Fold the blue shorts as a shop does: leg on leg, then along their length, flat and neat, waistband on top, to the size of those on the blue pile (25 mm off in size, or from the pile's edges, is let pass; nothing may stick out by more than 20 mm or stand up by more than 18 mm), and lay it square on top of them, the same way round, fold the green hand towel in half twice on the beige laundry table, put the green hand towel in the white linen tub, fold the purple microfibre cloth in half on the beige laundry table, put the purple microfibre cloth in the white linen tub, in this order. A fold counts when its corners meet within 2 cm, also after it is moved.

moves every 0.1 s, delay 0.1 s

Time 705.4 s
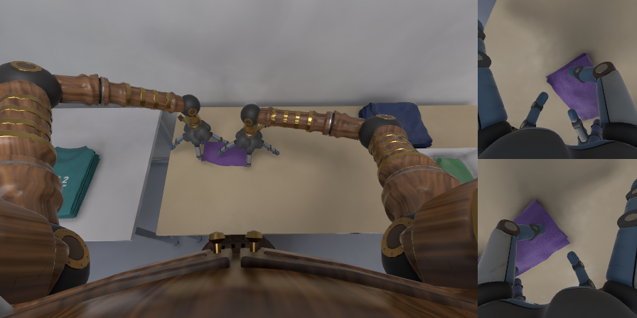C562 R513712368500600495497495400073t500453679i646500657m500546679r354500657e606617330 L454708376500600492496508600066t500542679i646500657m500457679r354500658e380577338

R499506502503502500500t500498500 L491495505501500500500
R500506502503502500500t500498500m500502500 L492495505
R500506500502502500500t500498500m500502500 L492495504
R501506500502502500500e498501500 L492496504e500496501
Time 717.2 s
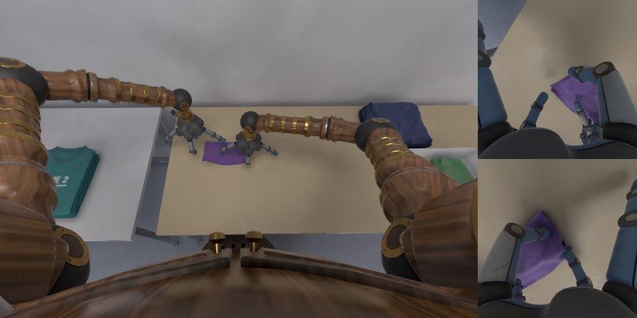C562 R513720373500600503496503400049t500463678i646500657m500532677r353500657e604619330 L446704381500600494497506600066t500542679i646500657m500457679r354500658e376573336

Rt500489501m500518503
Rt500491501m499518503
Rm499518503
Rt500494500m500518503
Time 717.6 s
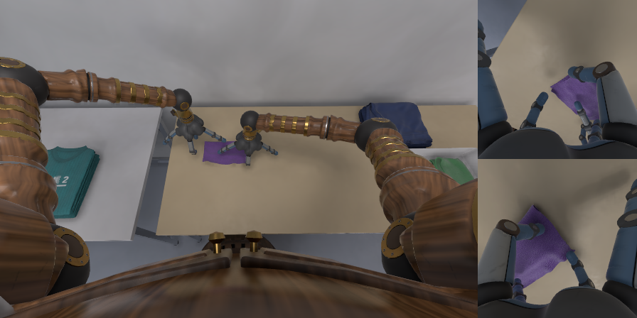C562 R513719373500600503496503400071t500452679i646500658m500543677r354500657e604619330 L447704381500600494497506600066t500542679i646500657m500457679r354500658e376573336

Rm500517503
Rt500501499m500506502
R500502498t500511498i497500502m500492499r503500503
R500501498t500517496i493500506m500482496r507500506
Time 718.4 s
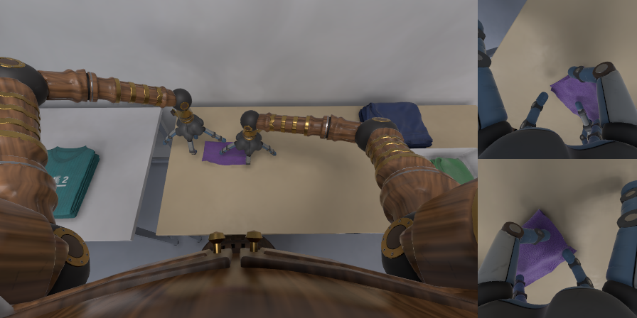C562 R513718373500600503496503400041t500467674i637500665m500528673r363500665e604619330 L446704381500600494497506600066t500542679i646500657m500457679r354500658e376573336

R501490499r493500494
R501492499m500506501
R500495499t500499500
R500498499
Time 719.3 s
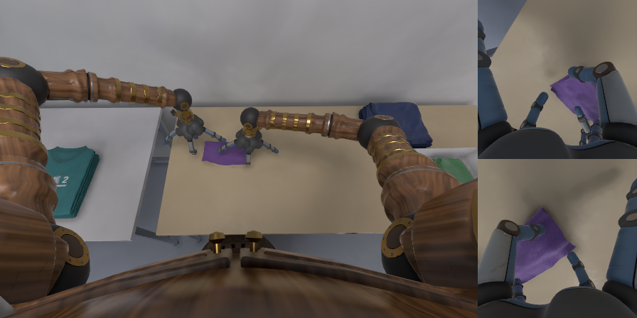C562 R513715373500600503498503400072t500454679i646500658m500546679r354500657e605617331 L447704381500600494496506600066t500542679i646500657m500457679r354500658e377574336

R497499499500490500500t500499500 L508506499501502500500t500498499i500500501m500503499r501500500
R497499499500490500500 L508506499501502500500t500494498i495500504m500509497r502500502
R496499498500490500500 L508506499501502500500t500501501i499500500m500499501r497500497
R496500498500489500500 L507507499501502500500t500498500i501500499m500502500r496500496
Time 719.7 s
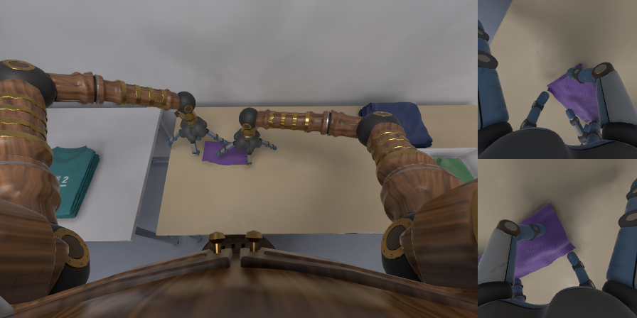C562 R511715373500600503513503401072t500454679i646500658m500546679r354500657e604615332 L450707381500600495499505600057t500538677i644500659m500462677r359500662e379576337

R496500498500489500500 L507507498501502500500t500501501i506500494m500498502r496500496
R496499498500490501500 L507508498502502500500t500499500i506500495m500501500
R497499498500491500500 L507508499502502500500t500495499i502500498m500507498r498500498
R498499499500491500500 L507508499501502500500t500501500i504500496m500500501r495500495
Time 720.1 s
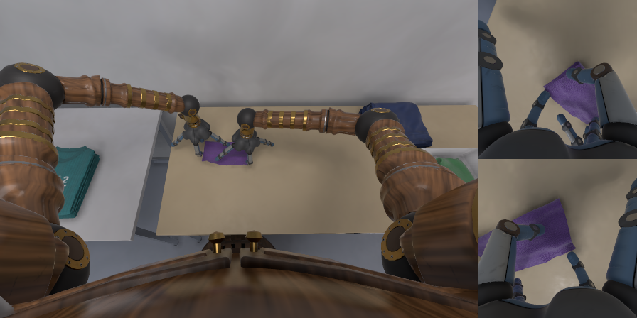C562 R509715372499600503529503404073t500453679i646500658m500546679r354500657e603613334 L453711381500600497503503600056t500538678i642500662m500462678r359500662e381579338

R497500499500492500500 L507509499t500496499i502500498m500506498r496500496
L506510499499501500500t500501501i505500496m500498501r494500494e510508504
L505509499t500498500i504500497m500503499r495500496
R500501499 L504507499499501500500t500501501i504500496m500498502r494500494
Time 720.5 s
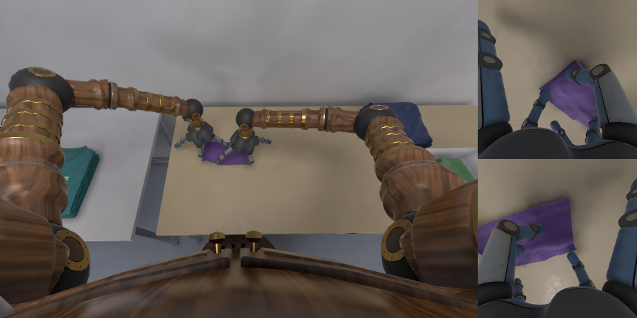C562 R508715372500600503539503408073t500453679i646500658m500546679r354500657e601612336 L456715381500600497505503600049t500535678i642500661m500466677r360500663e385582340

R500502499 L502506499499501500500t500497499i501500499m500503499r496500496
L501505499499501500500t500501501i503500497m500498501r495500496
R501501499 L500504499498500500500t500504501m500496501r495500496
R501502499 L500501498499500500500t500504501
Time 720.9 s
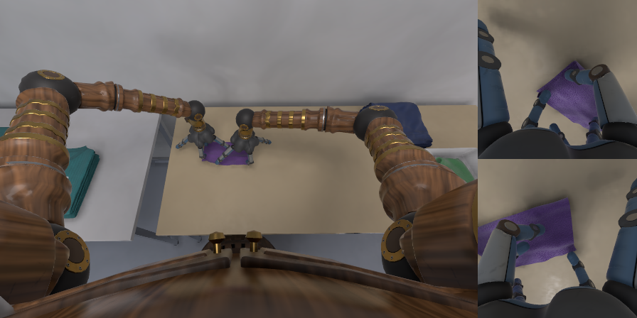C562 R508716372499600503539503408073t500453679i646500658m500546679r354500657e601612335 L457718380500600495506505600048t500534678i643500660m500467678r359500662e387584340

R500502499 L500500497t500505501i504500496
R500502499 L500501496501501500500t500506501m500496500
R500502499 L500501496502501500500m500497500
R501502499 L500501496t500508501m500496500
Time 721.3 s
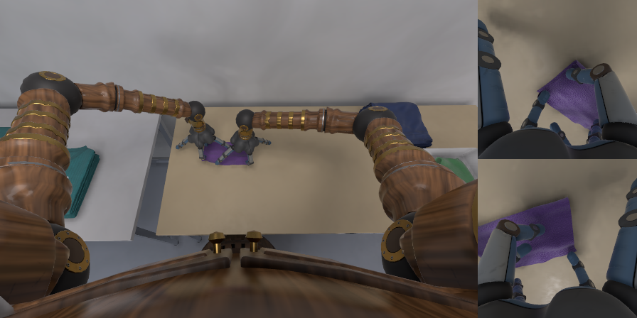C562 R508717372499600503539503408073t500453679i646500658m500546679r354500657e601613335 L457719380500600495507505600057t500538678i643500660m500462679r354500658e386585340

R501502499 L500501496501500500500
R501502500 L499501496501501500500t500510501m500496500
R500502500 L499501496501501500500
R500502499 L500501496t500509501m500495500
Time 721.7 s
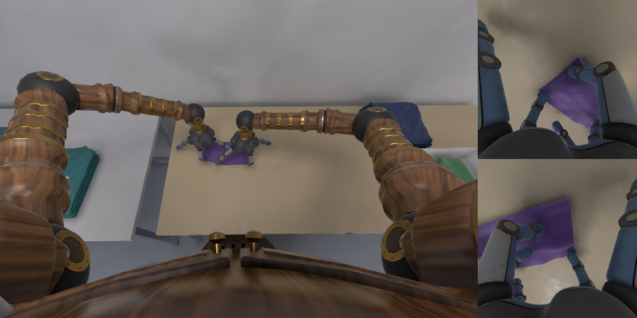C562 R508718372499600503539503408073t500453679i646500658m500546679r354500657e601614335 L457719379500600497508503600067t500544679i643500660m500458679r354500658e385584340

R500502498 L500501496501500500500t500507501
R500501499 L500501496t500508500m500495500
R500502499m500501501 L500501496501500500500t500506500
L500502497502500500500
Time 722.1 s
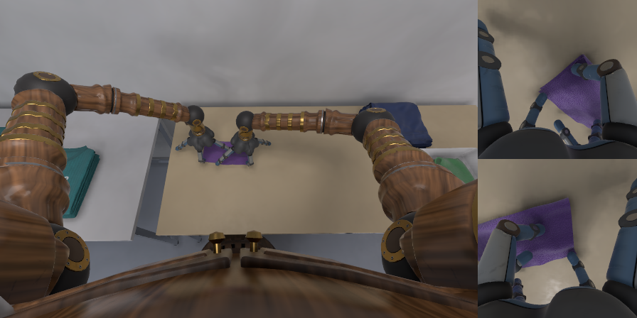C562 R508719372500600502539502408072t500453679i646500658m500545678r354500657e600614335 L457719378500600499508501600080t500552679i643500660m500453679r354500658e384584339

R500502499m500502501 L500502498503501500500i503500497m500503499
Lt500494499i501500499m500510498r502500502
Lt500486497i497500503m500517495r506500505
Lt500485496i493500505m500518494r508500507
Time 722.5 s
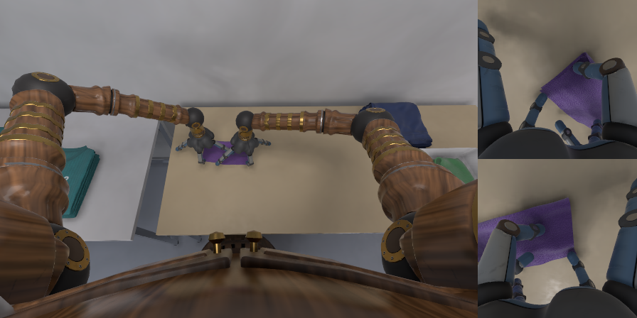C562 R508719373500600502539502408072t500453679i646500658m500545678r354500657e600614336 L456719377500600502509498600079t500554678i642500661m500455677r354500658e383584339

Rm500503502 Lt500490498i492500506m500511497r508500506
Lt500497500i492500506m500502501r508500506
Lt500501502i492500505m500497503r508500506
Rm499503502 Lt500510503i511500491m500480505r490500491
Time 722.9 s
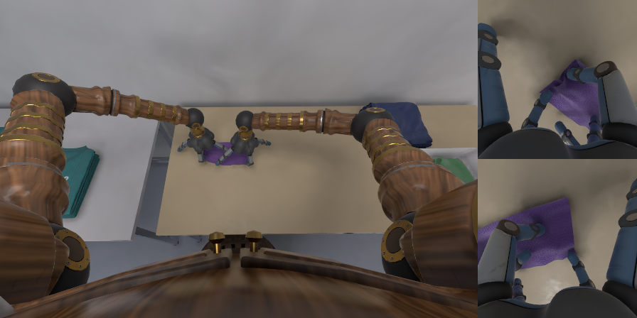C562 R508719372500600502539502408072t500453679i646500658m500546678r354500657e600614335 L456720377500600502509498600049t500539675i634500668m500471673r364500666e384584339

Lt500511503i511500491r489500491
Rm499504502 Lt500511503i513500489m500483504r489500491
Lt500507502m500486503
Li504500497m500487503
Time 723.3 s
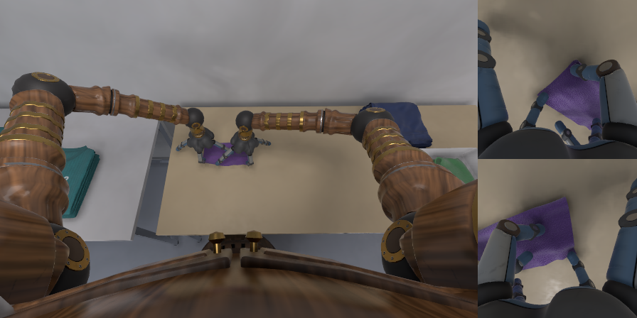C562 R508719372500600502539502408072t500453679i646500658m500546679r354500657e600614335 L456720377500600502509498600072t500549679i642500661m500457677r356500659e383584339

Lm500486503
Rm499505502 Lm500485503
L500500499498499500500m500485504
L500498499497499500500t500505501m500484504e506499504
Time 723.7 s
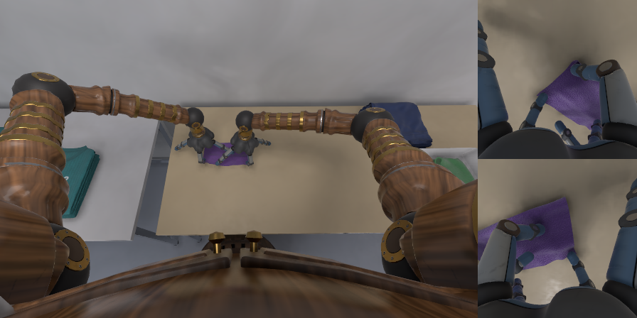C562 R508719372500600502539502408072t500453679i646500658m500546679r354500657e600614335 L456719377500600502509498600074t500549679i646500657m500455677r354500657e383584339

L500498499497500500500
L501499500497501500500
Rm499506502 L501499500m500497500
L500500499500500500500m500507498
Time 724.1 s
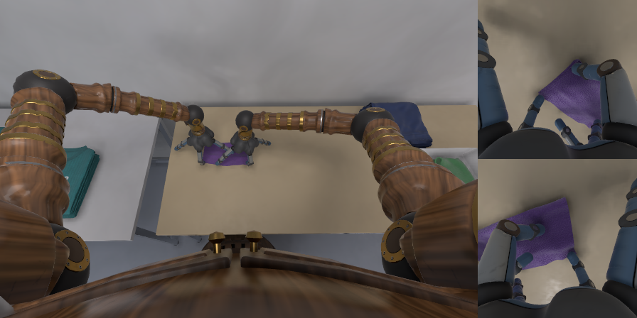C562 R508719372500600502539502408072t500453679i646500658m500546679r354500657e600614335 L456719377500600497509503600092t500552679i646500658m500441681r354500658e385583340

L500501498502500500500t500501500m500510498
L500502498503500500500t500499500
L500502499503500500500
L500501499502500500500m500502500
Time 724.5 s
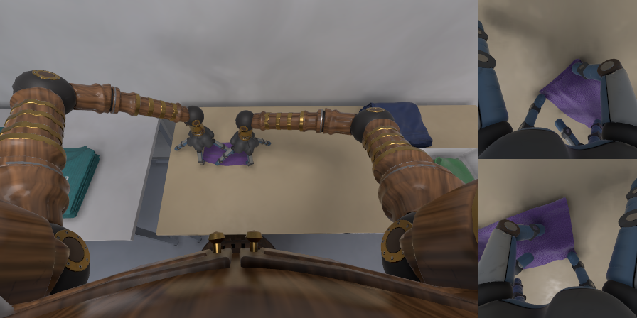C562 R508719373500600502539502408073t500453679i646500658m500546679r354500657e600614335 L456719377500600499509500600084t500552679i646500658m500448679r354500658e384583339

Rm499506502 Lt500499500
Lm500501500
Lt500498500m500501500
hold
hold
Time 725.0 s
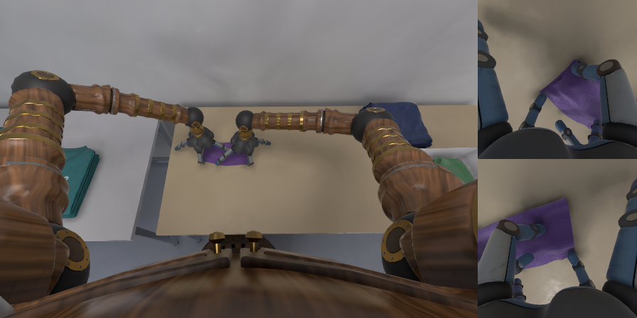C562 R508719373500600502539502408073t500453679i646500658m500546679r354500657e600614335 L456719377500600501509499600081t500551679i646500658m500450679r354500658e384583339

Rm499507502 Lm500501500 B494500500
Lt500499499 B485500500
B474500500
Rm499508503 B463500500
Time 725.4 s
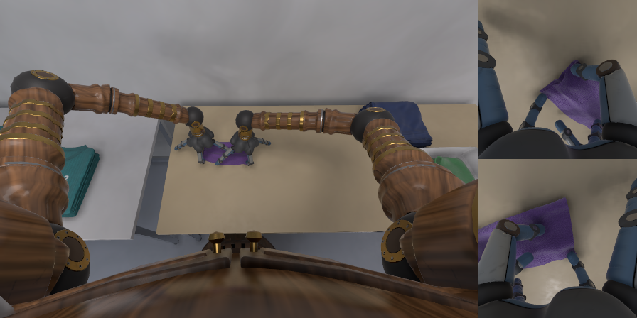C563 R508719372500600501539501408072t500453679i646500658m500545678r354500657e600614334 L456719376500600501509499600078t500550679i646500658m500452678r354500658e384583337

R501502495 B454500500
Rm499509503 Lm501498501 B447499500
Lm501498501 B442499500
L501500500t500500501m500498501 B438500499
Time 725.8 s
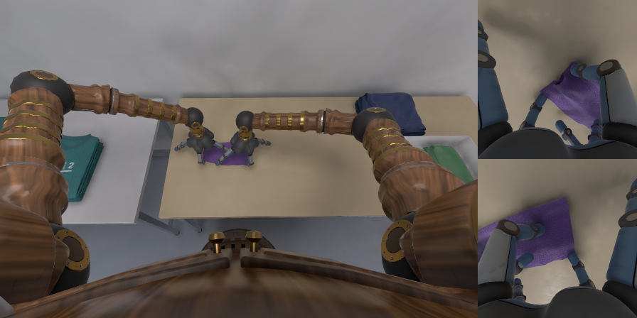C562 R508719372500600502539502408073t500453679i646500658m500546679r354500657e600614335 L456719376500600501509499600077t500549678i646500658m500452678r354500658e384583338

Lm500497501 B435500499
B435500500
B436500500
B439500500
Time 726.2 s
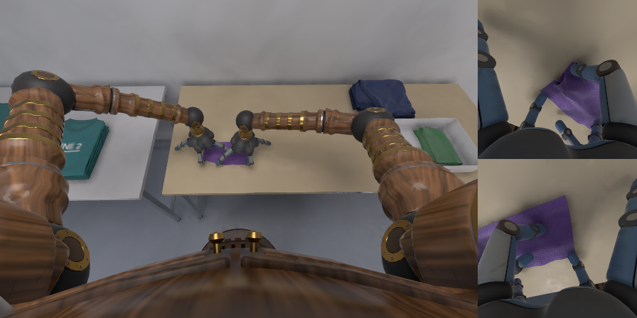C562 R508719372500600502539502408074t500453679i646500658m500547679r354500657e600614335 L456719377500600501509499600078t500549679i646500658m501451679r354500658e384583339

Rm498507503 Lm499498501 B444499500
B452499500
Lt500500499 B460500499
Lm500498500 B468500499
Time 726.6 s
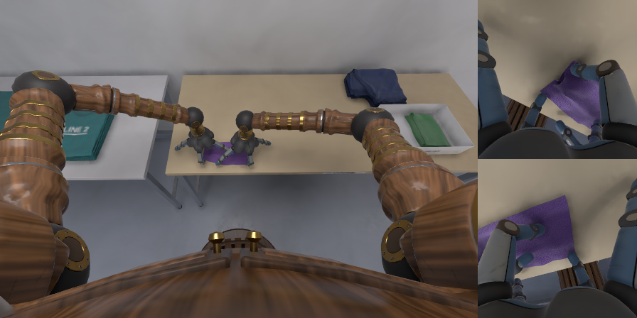C562 R508719373500600502539502408074t500453679i646500658m500547679r354500657e600614337 L456719378500600501509499600079t500549679i646500658m500451679r354500658e384584340

B478500500
Rm499507502 B489500501
Rm500507502
hold
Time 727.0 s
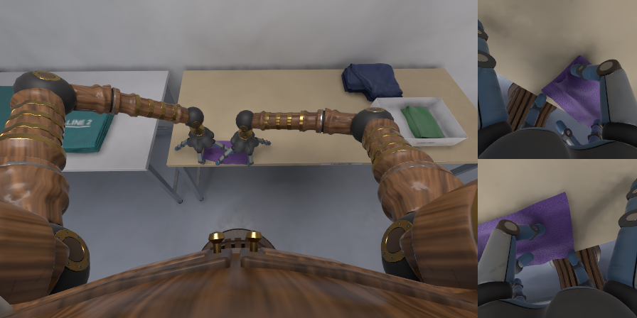C562 R508719374500600502539502408074t500453679i646500658m499547679r354500657e600614337 L456719378500600501509499600079t500549678i646500658m500450679r354500658e384584341

Lt500500501
hold
Rm500504501 Lm500502500
Rm500503501 Lt500501500
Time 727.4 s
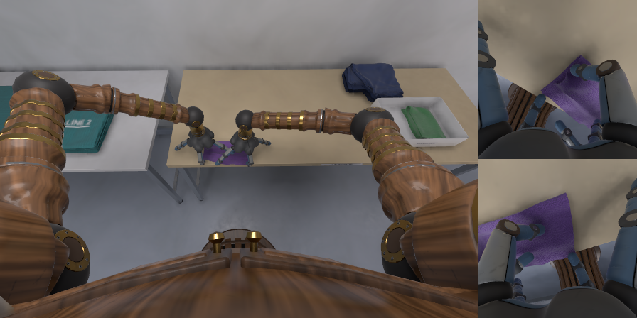C562 R508719372500600501539501408076t500453679i646500658m499549679r354500657e600614335 L456719377500600500509500600081t500549679i646500658m500448679r354500658e384583339

Lm500502500
Rm501503502 Lm500502500
Lm500502500
R500499499500500500500 L500499499m500503500
R501497500499500500500
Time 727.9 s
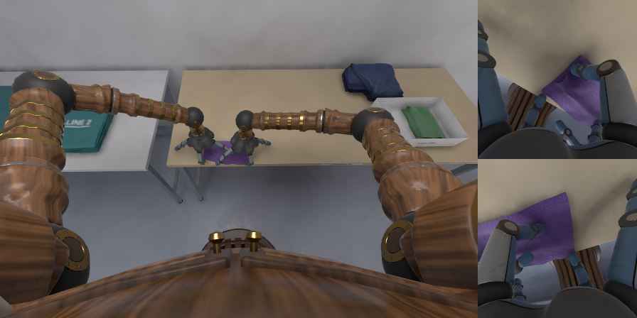C562 R508719373500600501539501408075t500453679i646500658m500548679r354500657e600614336 L456719377500600501509499600081t500550679i646500658m500449679r354500658e384583339

R501494500498500499500m500502501 Lm500501500
R504490500497500498500m500499500
R506490500496500498500m500497499 Lm500499500
R511492501497500499500m500496498
